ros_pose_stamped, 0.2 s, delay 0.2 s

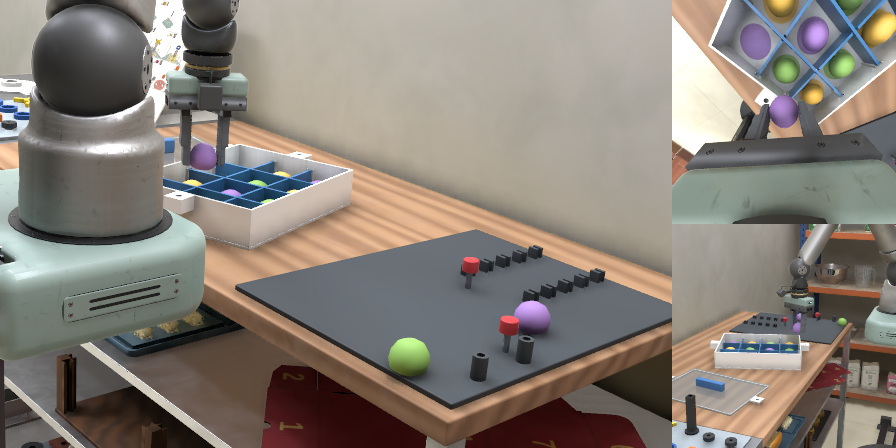R 374 280 120, -1 0 -100, 90 -44 0, 39. Base. Camera -456 -892 499, 65 69 -31, 74 -66 8
pose: {position: {x: 0.3745, y: 0.2799, z: 0.1201}, orientation: {x: -0.848, y: -0.530, z: 0.003, w: 0.001}}
gripper: {position: 0.0394}
base: {forward: 0.0000, left: 0.0000, turn_left: 0.000}

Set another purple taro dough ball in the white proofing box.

pose: {position: {x: 0.3728, y: 0.3708, z: 0.1037}, orientation: {x: -0.848, y: -0.530, z: 0.001, w: 0.002}}
gripper: {position: 0.0383}
base: {forward: 0.0000, left: 0.0001, turn_left: 0.000}
